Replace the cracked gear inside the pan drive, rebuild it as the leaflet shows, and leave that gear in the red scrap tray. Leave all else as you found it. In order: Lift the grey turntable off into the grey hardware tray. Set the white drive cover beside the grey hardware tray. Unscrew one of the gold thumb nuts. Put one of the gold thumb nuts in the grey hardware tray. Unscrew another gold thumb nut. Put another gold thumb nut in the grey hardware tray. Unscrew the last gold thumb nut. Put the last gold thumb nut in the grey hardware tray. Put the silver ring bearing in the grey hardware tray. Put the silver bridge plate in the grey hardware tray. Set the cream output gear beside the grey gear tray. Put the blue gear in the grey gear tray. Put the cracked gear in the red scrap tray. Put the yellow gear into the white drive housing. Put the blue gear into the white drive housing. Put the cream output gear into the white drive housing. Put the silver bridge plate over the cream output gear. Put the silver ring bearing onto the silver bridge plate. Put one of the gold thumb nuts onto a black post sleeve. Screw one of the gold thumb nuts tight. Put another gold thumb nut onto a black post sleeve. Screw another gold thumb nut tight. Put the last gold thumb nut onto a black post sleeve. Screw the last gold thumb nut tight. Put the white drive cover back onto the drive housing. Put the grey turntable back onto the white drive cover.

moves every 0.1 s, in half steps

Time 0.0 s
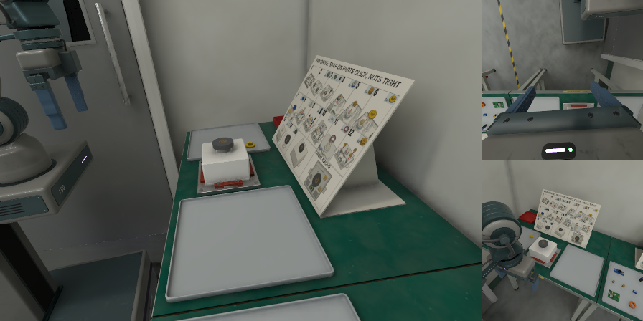C528 R412537379500600500480499598110e337450414

hold
B504500499
B514500496
B528500493
B542500489
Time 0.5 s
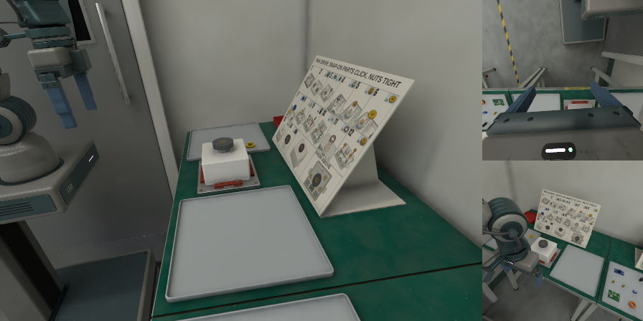C528 R420537379500600500481499598110e343450415

B552499487
B558499485
B560499485
B560499486
B555499486
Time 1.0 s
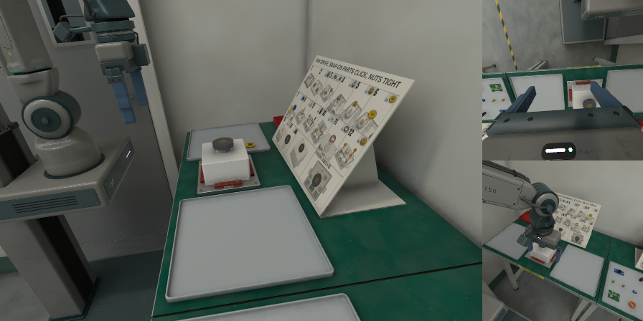C528 R449537379500600500486499599110e373450419

B547499489
B537500492
B524500496
hold
hold
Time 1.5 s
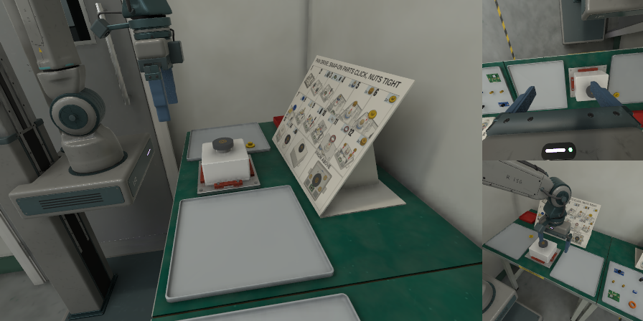C528 R462537379499600500489499599110e390450421

hold
hold
hold
hold
R514506520500500500460
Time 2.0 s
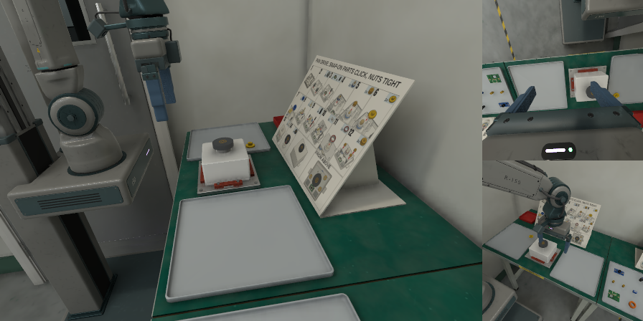C528 R461537379500600501489499599110e390450421

R533516544499500499500
R548526565
R557534576
R558542581
R557550579
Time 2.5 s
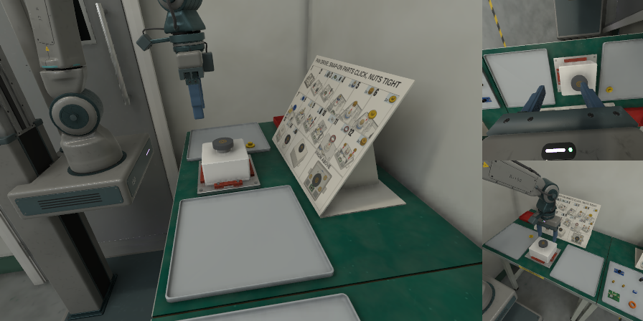C528 R475546398500600500489500599070e398450425

R552560572
R545566562
R530560541
R516550524
R507534510
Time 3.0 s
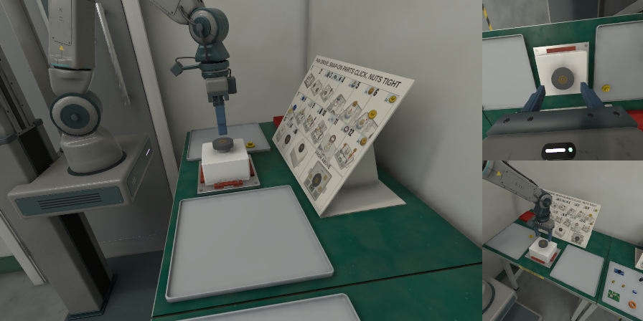C528 R484561410500600500489500599070e413454432

R503520503
R500512500
R500508500
hold
hold
hold
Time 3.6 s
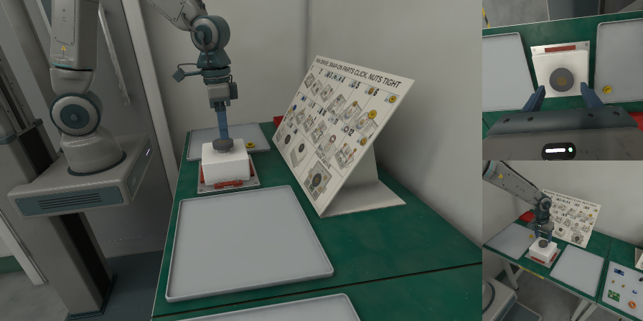C528 R484564410500600500489500599070e415455433

R494518497
R489536497500498500500
R492536497
R496526499
R500516500
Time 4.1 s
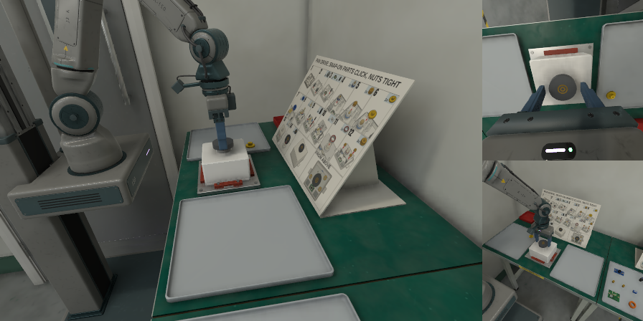C528 R482570410500600500488500599070e418456433

R501510501
hold
R500502500
R499500499500500500460
R499500499500500500460
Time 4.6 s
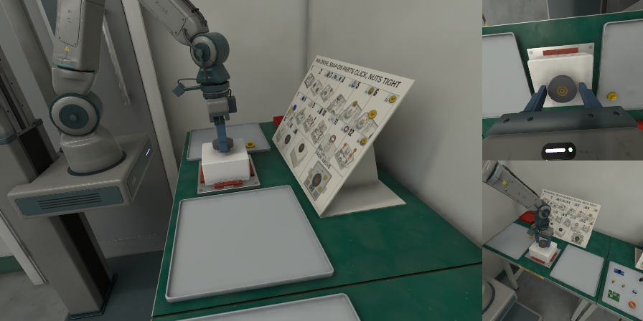C528 R482572410500600500488500599055e419456433

R500500500500500500460
R500500500500500500490
R500500500500500500490
R500500500500500500490
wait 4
R500480500
R500462497
R499462484
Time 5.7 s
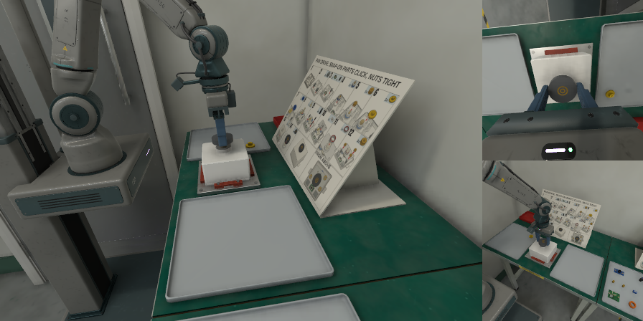C528 R482567409500600500488500599055e417455433

R497474466
R496490436
R493498414
R493504402e530510482
R493510400
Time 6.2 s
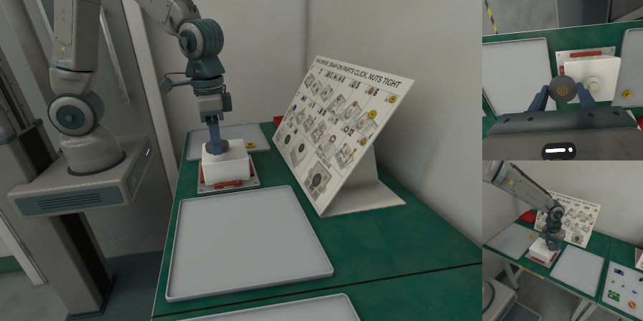C528 R481566389500600500488500599055e419456428

R493516400
R491520398
R491522401
R491524401
R493528402
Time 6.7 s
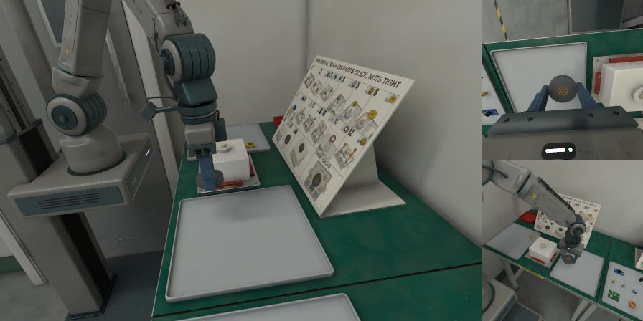C528 R479571362500600500488500599055e430462417

R491532404
R491538407
R493542411e544544445
R494552418e541546445
R494558432
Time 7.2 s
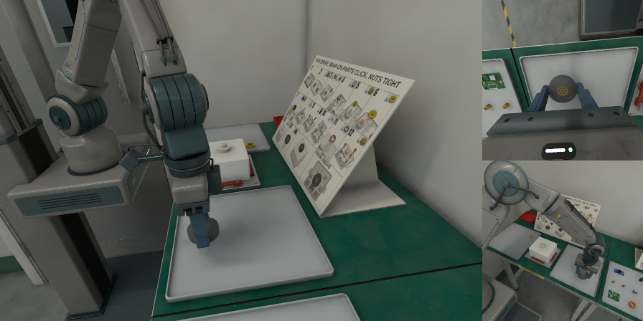C528 R477584338500600501488499599055e442473402

R494552455
R499542479
R501530493
R501520499499500501500
R500510500
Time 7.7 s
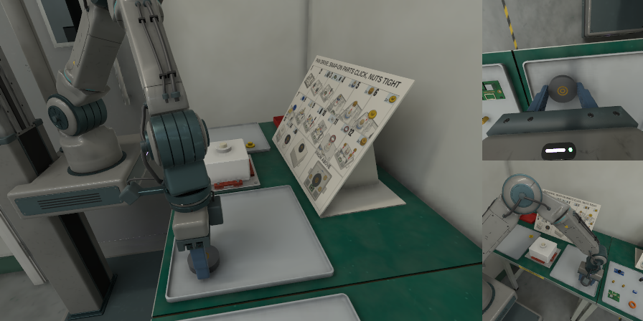C528 R477593333500600500488500599055e446479395

R499506501
hold
hold
R500500500
hold
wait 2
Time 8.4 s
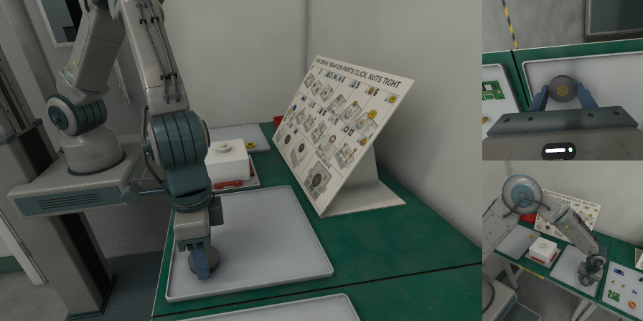C528 R477593333500600500488500599055e446479395

R500500500500500500515
hold
hold
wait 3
R500482500
R500464503
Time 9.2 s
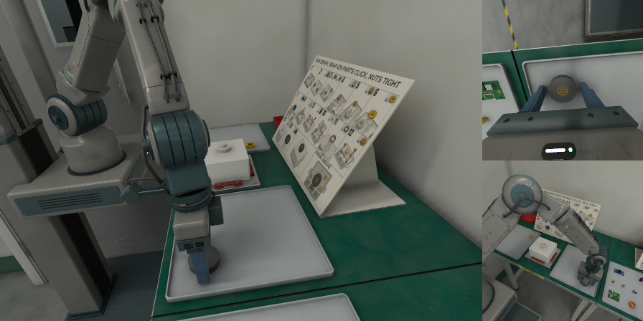C528 R477592333500600500488500599070e446479395

R500448517
R501442538500500500484
R504440564
R506446585
R507456598
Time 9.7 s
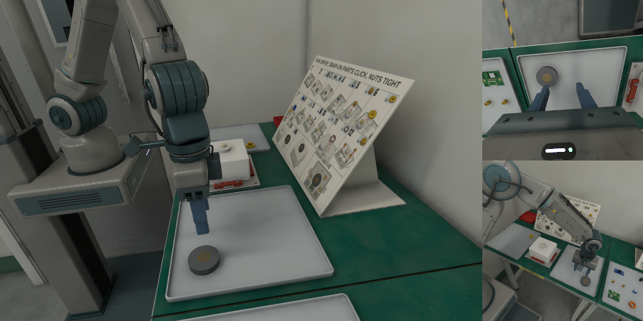C528 R478577346500600499488501599054e438468407

R507464600
R509470602
R509476605
R509480605503500500500
R509482605e460478545
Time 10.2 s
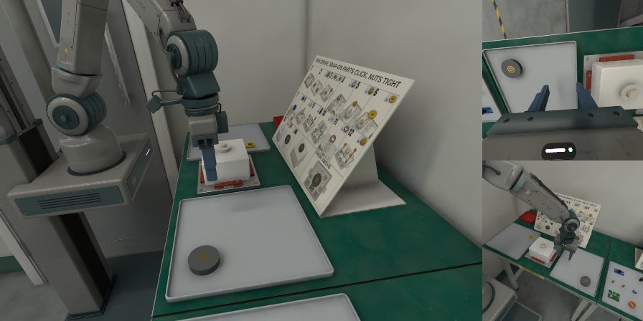C528 R480569374500600500488500599054e426459422

R507484606e463482542
R509488607
R509496605
R507502600
R506510579
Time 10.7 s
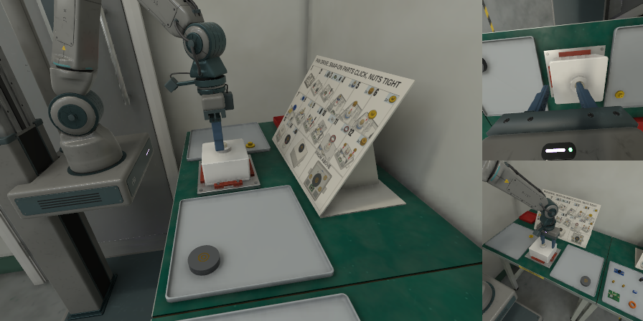C528 R482567402500600500488500599054e417455431

R504516552
R503524525
R503528508
R500524500
R499516499
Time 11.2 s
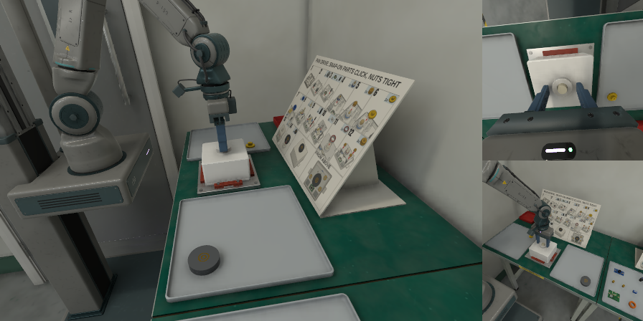C528 R482573410500600500488500599054e420457434

R499508499
R500506500
hold
hold
R500498500500500500460
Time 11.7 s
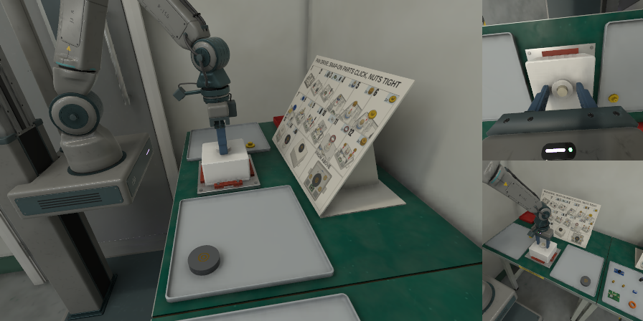C528 R482574410500600500488500599054e421457434

R500500500500500500460
R500500500500500500460
R500500500500500500490
R500500500500500500490
R500500500500500500490
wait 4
R500482500
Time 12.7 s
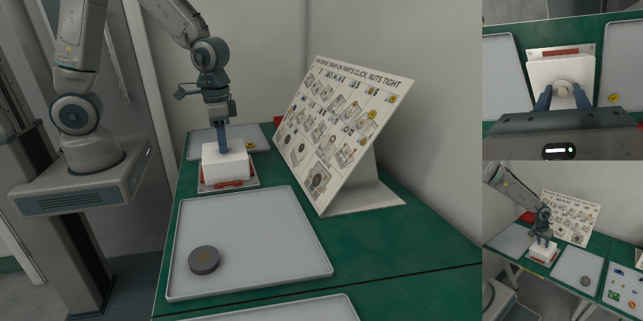C528 R482574410500600500488500599041e421457434

R500462500
R499450501
R500450500
R501450499
R500450500
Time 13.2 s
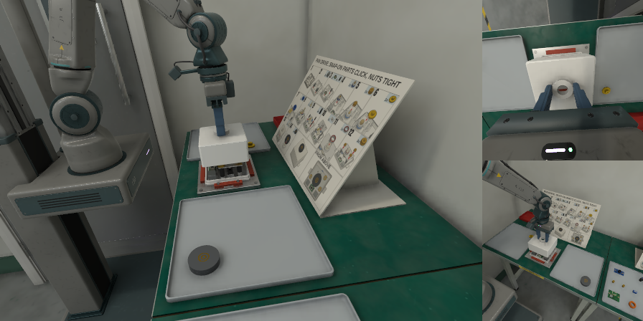C528 R482561409500600500488500599041e413454432

R500452500
R500454497
R507462482
R514472463
R527484436
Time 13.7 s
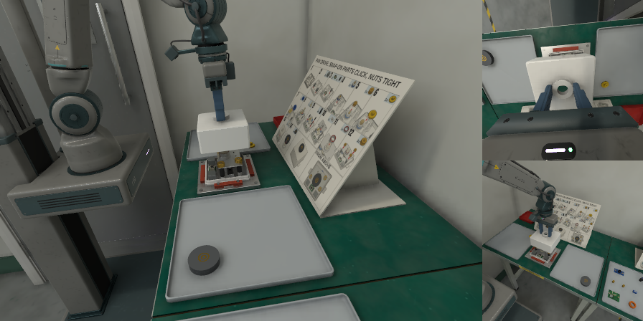C528 R484551404500600500488500599041e409453430

R534494412
R538502400e568524494
R539508398
R539512401
R538518400
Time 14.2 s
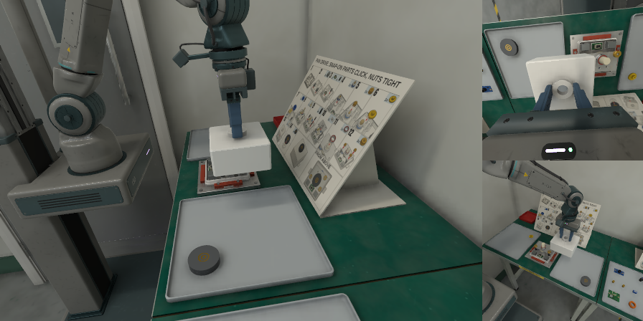C528 R495552377500600501488499599041e427460426

R539524401
R537532404
R537540407
R534548412499500499500
R530562425
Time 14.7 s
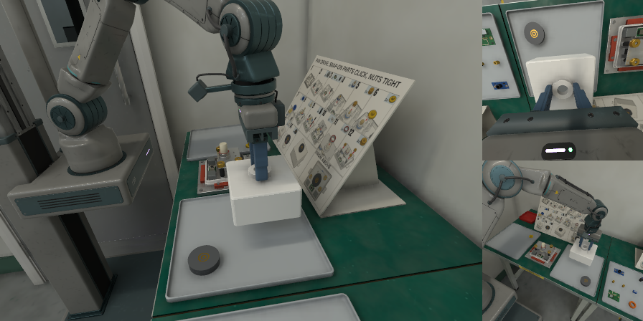C528 R505563352500600501488499599041e446473412

R525570441
R515562462e537542474
R507548484
R501530499
R500520500
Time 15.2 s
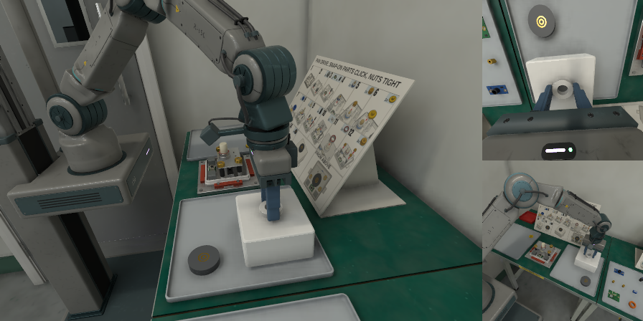C528 R508577345500600500488500599041e454483405

R500510500
R500506500
hold
hold
R501500501500500500513
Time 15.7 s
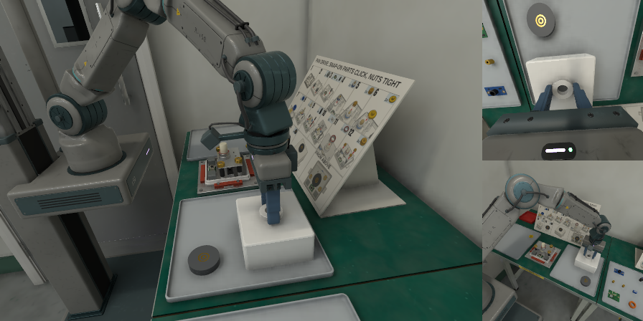C528 R508578345500600500488500599041e454483405

hold
hold
hold
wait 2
R499486499
R499476501500504500500
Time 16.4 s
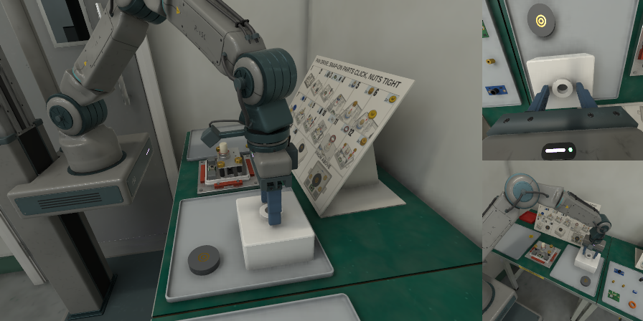C528 R508576345500600500488500599054e454483405

R496472507500526500500
R493474513500552500476
R487474527500578500500
R479474541500596500500
R473478552500604500500e490480566
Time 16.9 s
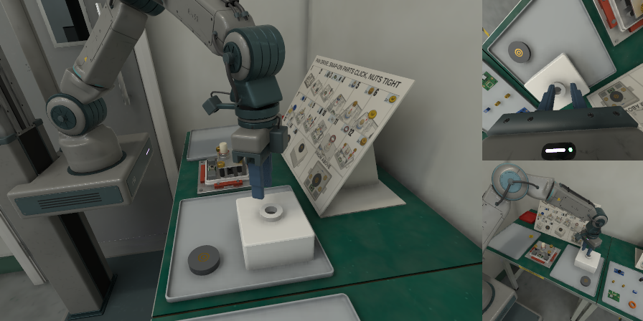C528 R504569352500600500551500586030e452478413

R470482558500606500500e489482571
R469486559500604500500e486482571
R469488559500604500500e486486568
R469490559501606499500e486490568
R469492559501606499500
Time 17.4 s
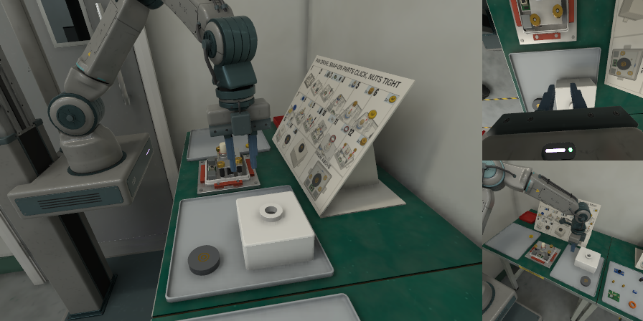C528 R496566368501600500600499504030e448474433

R469494559500604500500
R470496561501604501500
R470500561501604501500e489510576
R469500559500606500500e490516581
R469502559500606500500e487520581
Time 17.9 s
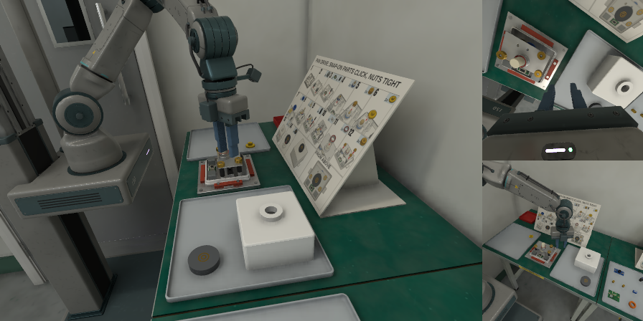C528 R487565385500600500559500419030e444475453

R469504559500604500500e489526579
R472510554500604500500e494536576
R476512547501602499500e499542569
R485514533501588499500
R490518518500566500500
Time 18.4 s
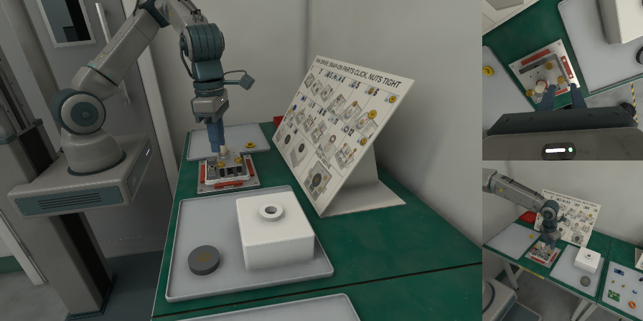C528 R481568397501600500473500404030e443484472

R494532508501538501500
R497544503
R500542500
R500534500
R500524500
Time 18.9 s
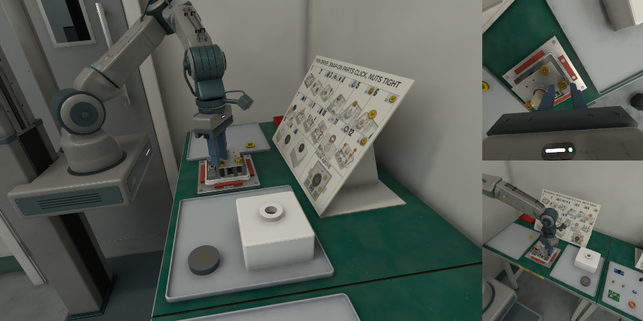C528 R481578398500600500463500407030e447490473

R500516500
R501508499
R500504500
R500502500
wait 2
R500500500500500500470
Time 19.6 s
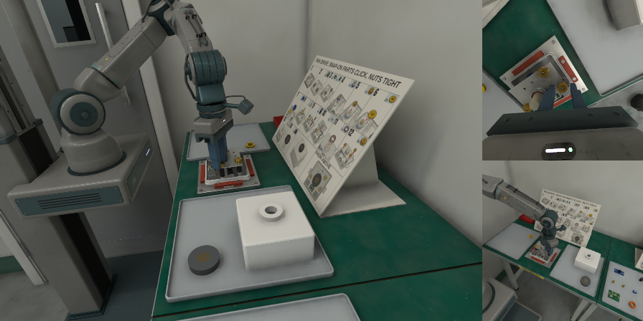C528 R481580398500600500463500407030e448490473

hold
hold
hold
hold
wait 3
R499500499499454501500
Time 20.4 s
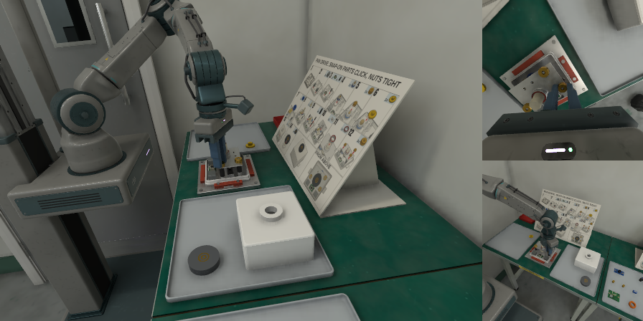C528 R481580398500600501463500407017e448490473

R500500497499408501500e484464479
R500500497500390500500
R500500497500390500500
R500500497500390500500e479456462
R501500496500390500500
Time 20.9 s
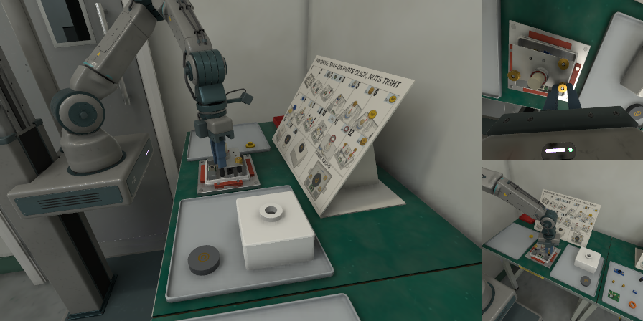C528 R481580397500600500555500417016e442479464

R501500496500390500500
R503500497500390500500e477464455
R503500497500390500500
R503500497499390501500
R503500497499390501500
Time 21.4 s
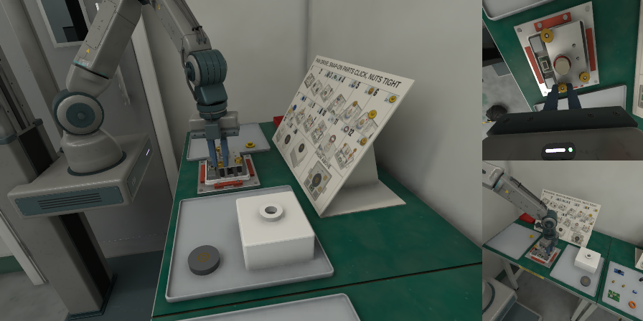C528 R481580397500600500600500505016e436469452

R504500499500390500500e484476456
R503500500500390500500
R503500500500390500500
R503500500499390501500
R503500500499390501500
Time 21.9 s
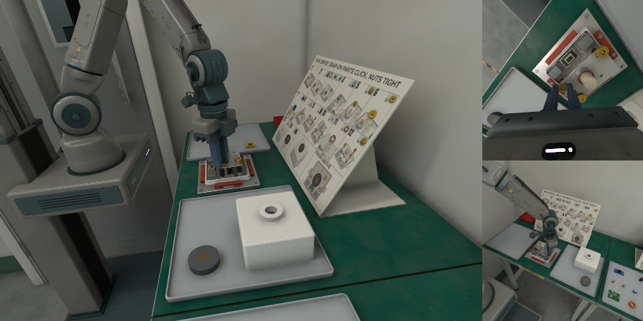C528 R481580397500600500546500589016e431463440

R503500500500390500500e489490469
R503500500500390500500
R503500500500390500500
R500500500500390500500
R500500500500390500500
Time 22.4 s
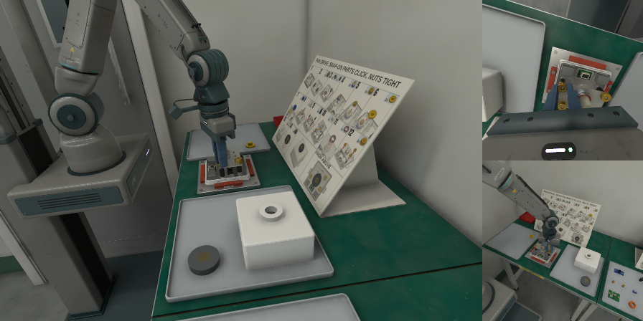C528 R481580398500600501447499585016e428460431

R500500500500390500500
R500500500500390500500
R500500500500390500500e494496483
R500500500499390499500
R500502500497396500500
